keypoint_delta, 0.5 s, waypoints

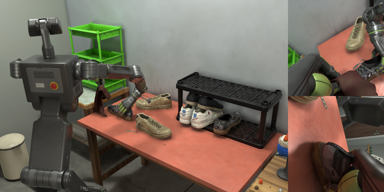R -194 988 1968, -48 82 31, -54 0 -84, 34, tips 25 26 124, 19 77 125, 3 73 126, -13 66 121, -28 68 109. L -352 814 2046, 18 97 -19, -74 1 -67, 0, tips 10 -38 125, 22 -50 126, 4 -54 128, -13 -48 122, -28 -49 109. Base. Camera 1024, -2 40 92, 100 5 0

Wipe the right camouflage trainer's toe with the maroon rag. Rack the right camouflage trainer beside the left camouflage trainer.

R500500500493500488509500513t499547476i501472493m501480494r501495499l500501500 L496497501498501498498501498t512450468i495530483m501520489r500500500l500499500 B500500500
